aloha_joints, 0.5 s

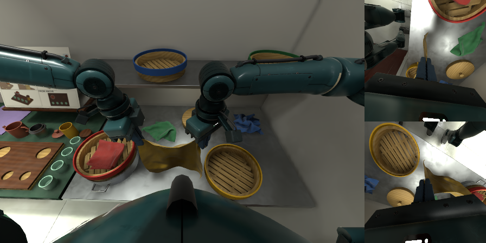R joints 97 30 -94 120 95 -87 51, 348 -65 268, 0 0 -100, -63 77 0, 2. L joints 125 43 -124 126 109 -59 -20, 355 129 275, 0 -18 -98, 100 -2 1, 2. Torso joints 482. Base. Head 0 46. Camera 110 0 611, 70 0 -72, 0 -100 0
[2.174, 0.759, -2.168, 2.204, 1.898, -1.032, -0.349, 0.02, 1.697, 0.517, -1.633, 2.090, 1.666, -1.513, 0.882, 0.02, 0.482, 0.000, 0.000, 0.000, -0.001, 0.800]

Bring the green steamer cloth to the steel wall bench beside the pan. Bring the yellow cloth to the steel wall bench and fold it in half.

[2.183, 0.749, -2.171, 2.211, 1.900, -1.058, -0.353, 0.00, 1.684, 0.515, -1.639, 2.104, 1.650, -1.507, 0.830, 0.04, 0.482, 0.000, 0.000, 0.000, 0.002, 0.798]
